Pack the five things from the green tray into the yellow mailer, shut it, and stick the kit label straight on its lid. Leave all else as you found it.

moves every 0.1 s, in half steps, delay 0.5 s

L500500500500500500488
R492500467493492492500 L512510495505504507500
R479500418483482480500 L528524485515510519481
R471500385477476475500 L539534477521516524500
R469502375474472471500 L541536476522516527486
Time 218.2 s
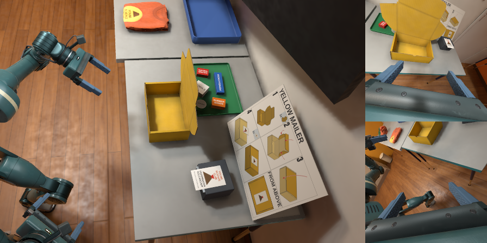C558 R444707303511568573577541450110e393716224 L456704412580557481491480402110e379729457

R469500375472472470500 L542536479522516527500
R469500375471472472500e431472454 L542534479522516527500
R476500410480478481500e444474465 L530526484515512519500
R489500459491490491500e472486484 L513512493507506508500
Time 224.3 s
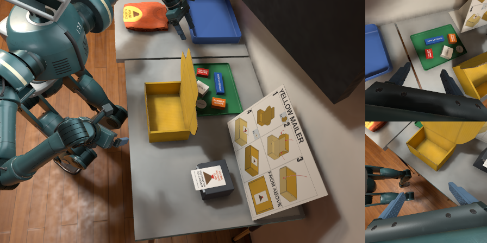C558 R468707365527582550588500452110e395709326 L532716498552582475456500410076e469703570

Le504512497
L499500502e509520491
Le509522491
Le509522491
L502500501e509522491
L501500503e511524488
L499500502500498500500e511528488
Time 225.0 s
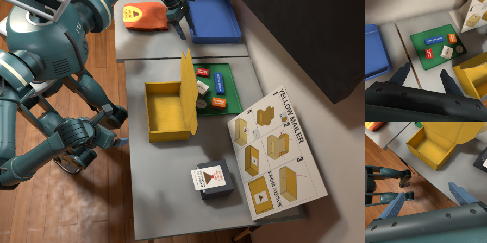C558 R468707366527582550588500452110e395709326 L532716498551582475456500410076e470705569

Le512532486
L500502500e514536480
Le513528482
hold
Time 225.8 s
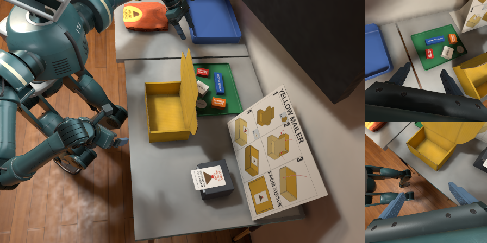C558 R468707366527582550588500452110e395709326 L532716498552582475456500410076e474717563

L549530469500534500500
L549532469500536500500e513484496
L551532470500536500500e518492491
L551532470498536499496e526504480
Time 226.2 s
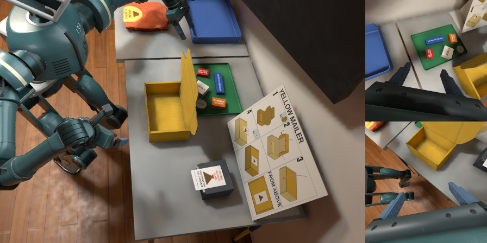C558 R468707366527582550588500452110e395709326 L532716497551582474455500411073e475717563

L548532471498536499500e533524465
L549532469498536499500
L549532469500534500500
L548532471500534500496
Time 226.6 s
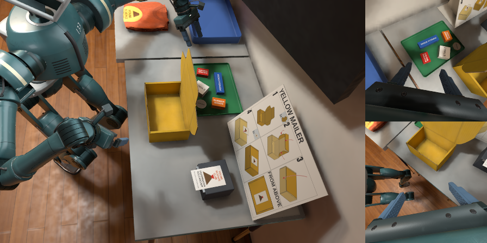C558 R468707366527582550588500452110e395709326 L543723491542582462434500425071e478713562

L548534471501536498500
L548534471499536497500
L547534470500534500500
L546532472500534500496
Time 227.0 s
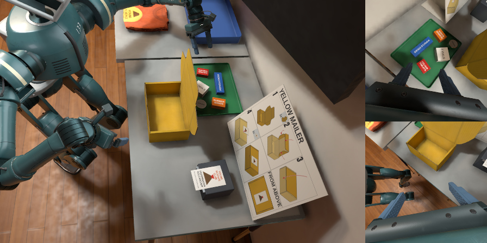C558 R468707366527582550588500452110e395709326 L553730484530582452416499446067e486719553

L547532472501534498500
L544532475501532498500
L526520484500520500500
L509506496
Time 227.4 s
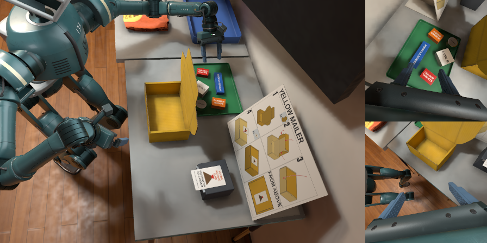C558 R468707366527582550588500452110e395709326 L564737477517582445404499470063e495722539

L502500501501500498500
hold
hold
Le499514488
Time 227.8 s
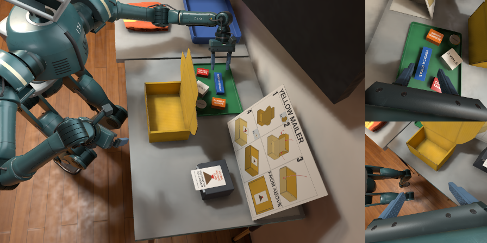C558 R468707365527582550588500452110e395709326 L573744471502582443400499495059e503719525

Le500524473
Le499526466
Le498524463
Le498522463
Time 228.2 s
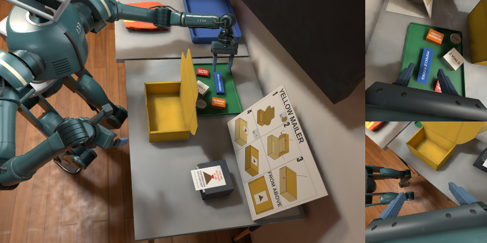C558 R468707365527582550588500452110e395709326 L573744471502582443400500496059e503719525

Le501518462
L498502499e500516460
Le500512460
Le502508461
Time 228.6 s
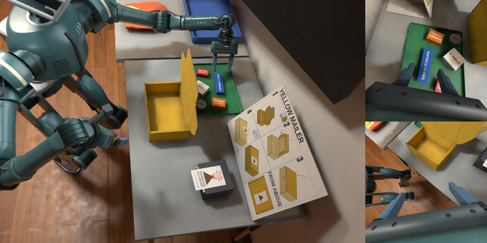C558 R468707366527582550588500452110e395709326 L574744471503582443400500495059e503724518

hold
Le501502485
L500500500500500500500
hold
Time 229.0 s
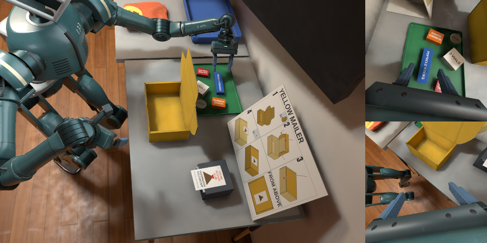C558 R468707366527582550588500452110e395709326 L573744471503582443400500495059e503728510

hold
L502522479500502500500e498504504
L503546459e495512506
L501560467e491516509
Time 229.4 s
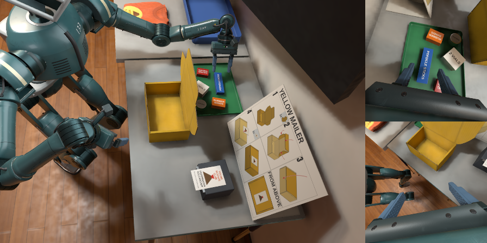C558 R468707366527582550588500452110e395709326 L573744471503582443400500495059e503729506

L502554487
L501538498
L499524497
L501510498
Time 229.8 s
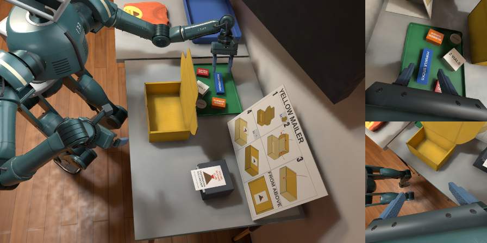C558 R468707366527582550588500452110e395709326 L574747468502582443400500496059e503730506

L500504500
hold
L500500500500500500468
hold
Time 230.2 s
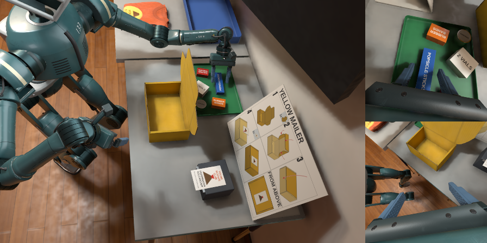C558 R468707366527582550588500452110e395709326 L574757465502582443400500496059e501732507

hold
hold
hold
hold
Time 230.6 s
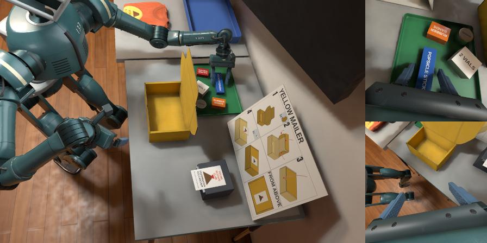C558 R468707366527582550588500452110e395709326 L574758465502582443400500496059e501732507

hold
hold
L497462501500500500490
L494424504
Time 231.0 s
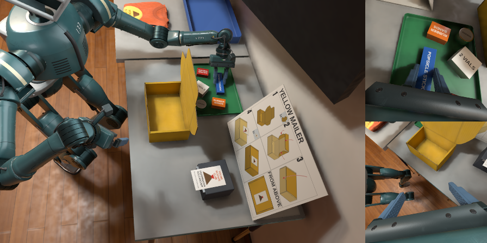C558 R468707366527582550588500452110e395709326 L574758465502582443400500496034e501732507

L481416515
L462436526500498500500e494502548
L438456543e476518584
L419468553e460522605
L408474559500500500500e450512618
L406476558499498502500e441494625
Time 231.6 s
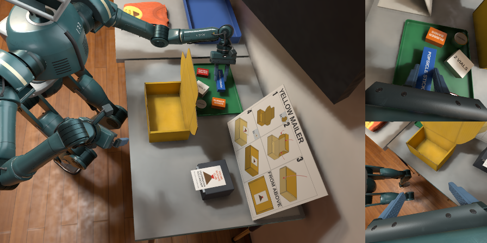C558 R468707365527582550588500452110e395709326 L573748466502582443400500496034e502730509

L403476554499498502500e434474626
L401478544e427458622
L398482529499500502500e427464600
L396488515
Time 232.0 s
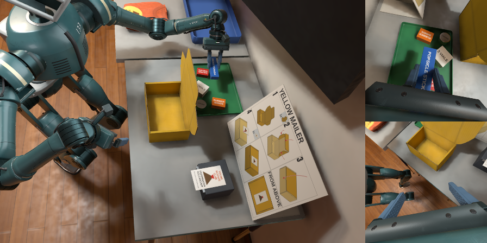C558 R468707366527582550588500452110e395709326 L559739475504582443400501495034e494733530

L400494499499498502500
L404498485
L418502468
L434502449502498501500
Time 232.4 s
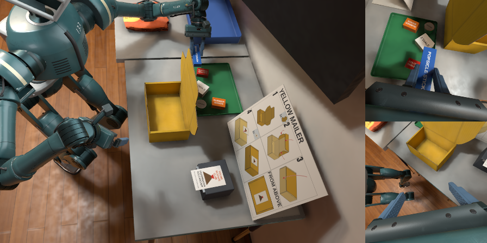C558 R468707366527582550588500452110e395709326 L538734486505582443400501493034e479727555

L454502427
L472500410497498501500e544488475
L489500398497496501500e565498450
L498498389e577498431
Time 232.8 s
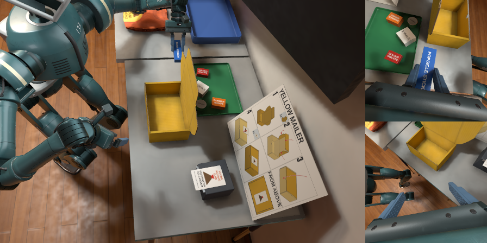C558 R468707366527582550588500452110e395709326 L517733485505582443400500491034e470732559

L504498386498496499500
L504498386
L502500385497498501500
L503500383497496501500
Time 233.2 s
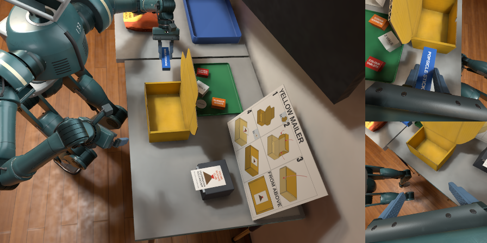C558 R468707366527582550588500452110e395709326 L507733469506582444401500490034e479730554

L505498384
L503498392
L500498433498498499500
L501500476
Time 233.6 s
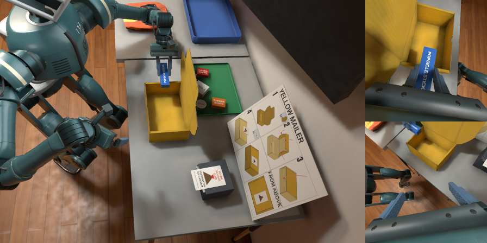C558 R468707366527582550588500452110e395709326 L507733445507583444401500488034e494733532

hold
hold
hold
hold
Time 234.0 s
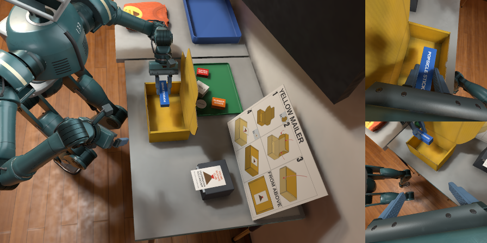C558 R468707365527582550588500452110e395709326 L508733422507582444401500487034e500733512

L503542495500502500500
L503582490500504500500e472540515
L504598493
L501588498
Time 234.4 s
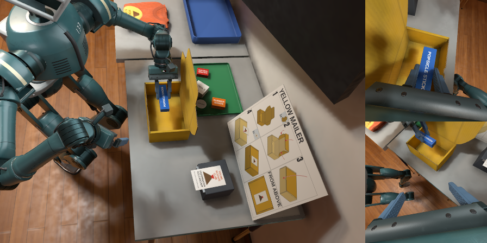C558 R468707366527582550588500452110e395709326 L508733421508582443401500486034e500734512

L500566500501500498500
L500540500
L500522500
L501512503500500500510
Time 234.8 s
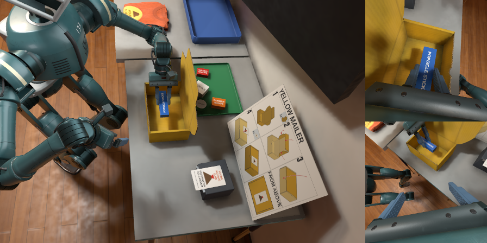C558 R468707365527582550588500452110e395709326 L508747419507582443401500488034e495740515

L499506502500500500508
L500502500
hold
hold
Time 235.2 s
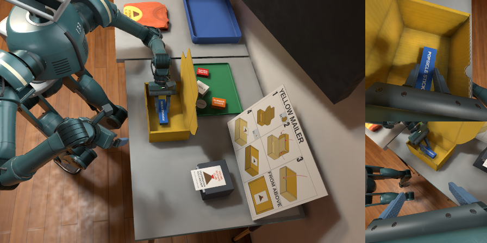C558 R468707365527582550588500452110e395709326 L508757419507582443401500488034e491744518

hold
L500458500
L500418500
L499400502
L497408510499500502508
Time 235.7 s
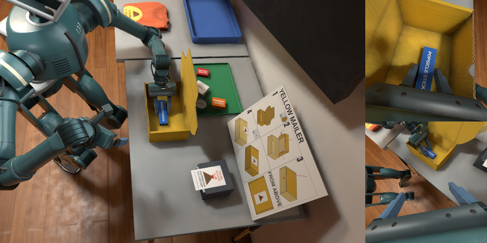C558 R468707366527582550588500452110e395709326 L508758419507582443401500488042e491744518

L494432535500502500500
L490462564500504500518e497486546
L485484587500506500500e481496578
L484496599500508500511e468492598
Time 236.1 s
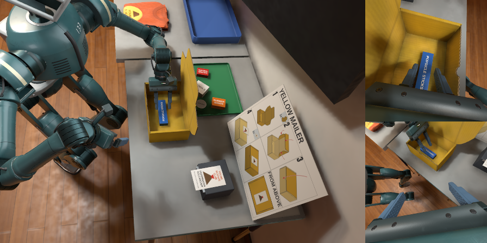C558 R468707366527582550588500452110e395709326 L508744419508582443401501488042e496739515

L482500603502506501500
L484502604502506501511
L492502597500508500500
L502500590500508500506e440466593
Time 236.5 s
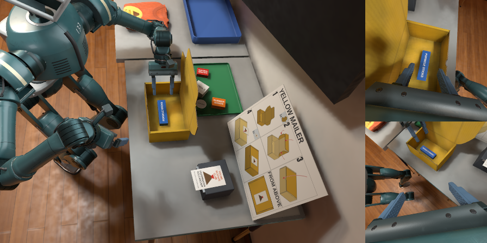C558 R468707366527582550588500452110e395709326 L506734432506582443401500490060e496735523

L518500576500506500500
L536502563502506501500
L559502548502506501500
L577500534500506500500
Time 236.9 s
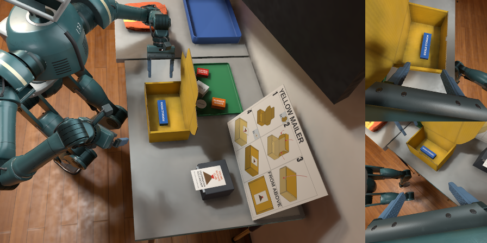C558 R468707366527582550588500452110e395709326 L503734454503582443400500495080e486729547

L590502521500506500500
L596502510500506500500
L596504497500506500500
L595508485500504500500
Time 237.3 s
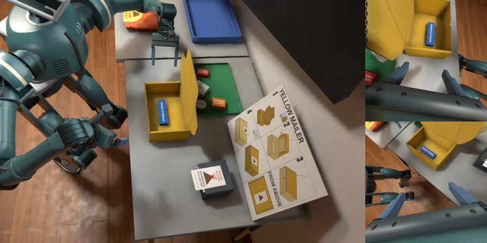C558 R468707366527582550588500452110e395709326 L511734468500582443400500499084e478725557

L590512469501504498500
L585514456501504498500
L580516444500504500500
L578518434500504500500e547496403
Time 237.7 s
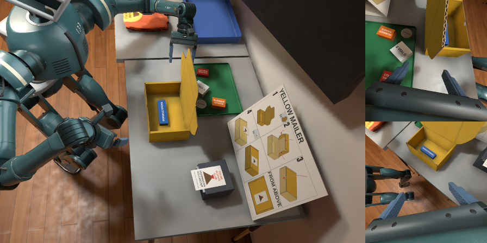C558 R468707366527582550588500452110e395709326 L531735470497582442400499504084e486725550

L576518429501506498500
L574520428501506498500
L572518433501504498500
L567518438501502498500
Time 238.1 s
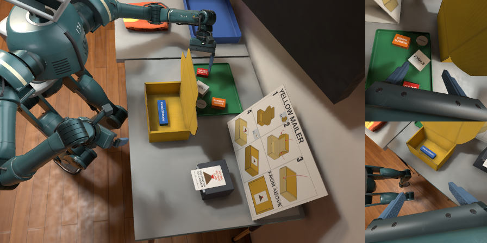C558 R468707366527582550588500452110e395709326 L549737461494582442400499509084e497725533

L548512455501502498500
L520506479
L504502496
hold
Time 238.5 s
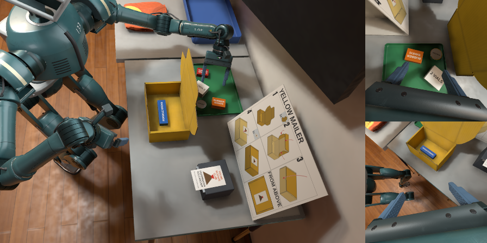C558 R468707366527582550588500452110e395709326 L565741447491582443401499514084e506719511

hold
L499518488
L499546470499498497500
L498562468
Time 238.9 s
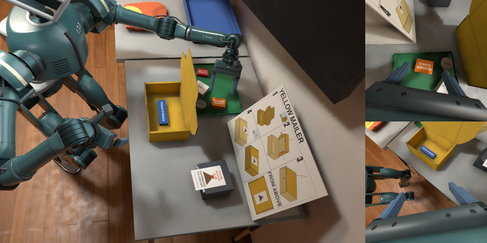C558 R468707366527582550588500452110e395709326 L571742441491582443401499515084e509713501

L500562482
L502548496
L500530500
L500514500
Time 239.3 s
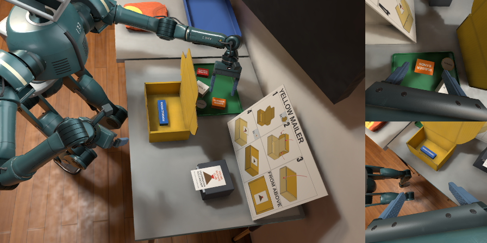C558 R468707366527582550588500452110e395709326 L571747438492582443401500514084e508715500

L500506500
hold
L500500500500500500468
hold
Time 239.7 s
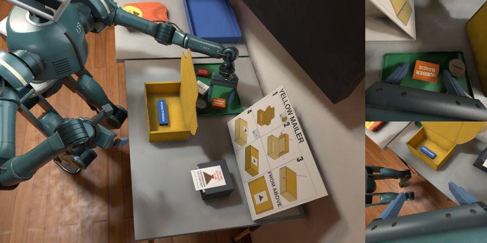C558 R468707366527582550588500452110e395709326 L571757436492582443401501514084e507719498

hold
hold
hold
hold
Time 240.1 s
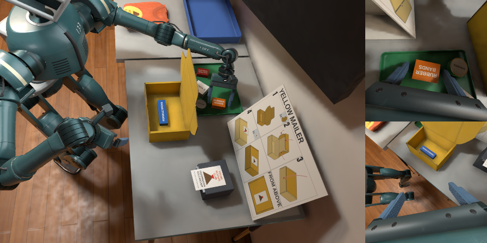C558 R468707366527582550588500452110e395709326 L571758436493582443401501514079e507719498

hold
hold
L500462500500500500490
L497424501
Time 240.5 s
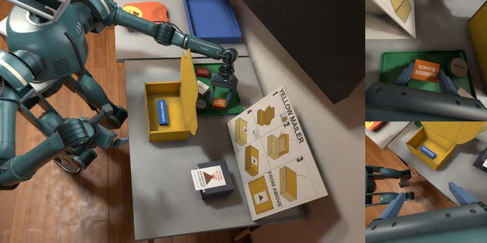C558 R468707366527582550588500452110e395709326 L571758436493582443401501514059e507719498

L490408511
L481414520499498502500e502492528
L470416532499496502500
L459418542500496500500
L453418548500496500500
L452416550499496502500
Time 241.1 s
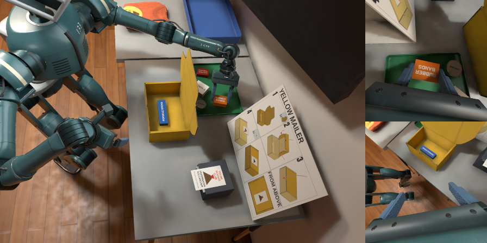C558 R468707365527582550588500452110e395709326 L571748436493582443401501514058e508715501

L452416550499496502500
L452416547e494464562
L450418546499498502500e490448573
L450420546499496502500e487444570
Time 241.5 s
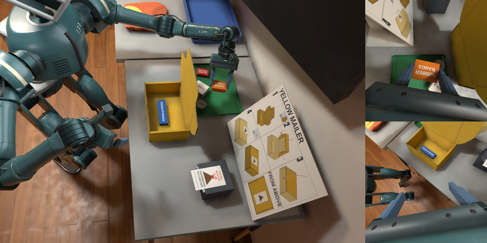C558 R468707366527582550588500452110e395709326 L564730443495582443401501511058e507716512

L444432536499496502500e484458559
L436444524499496502500e482472549
L426460510501496503500
L419472497501496503500
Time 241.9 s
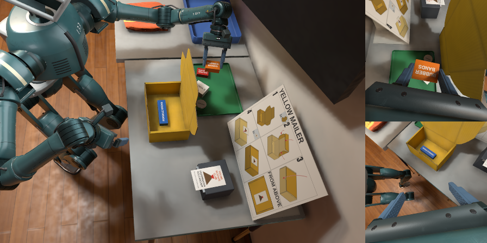C558 R468707366527582550588500452110e395709326 L553712454497582443400501508058e506709525

L410488484500496500500
L406500473500496500500
L412508465499496502500
L424518455499496502500
